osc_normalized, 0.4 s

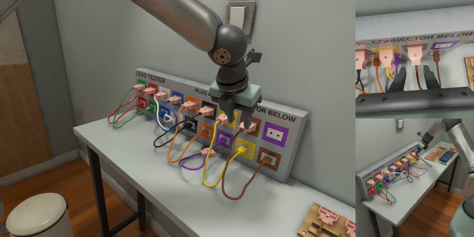R 640 -309 172, 49 0 -87, 0 -100 0, 38. Camera 155 -543 403, 66 63 -41, 70 -71 4

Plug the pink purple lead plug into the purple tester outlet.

[-0.209, 0.462, -0.169, -0.010, -0.020, -0.358, 0.79]
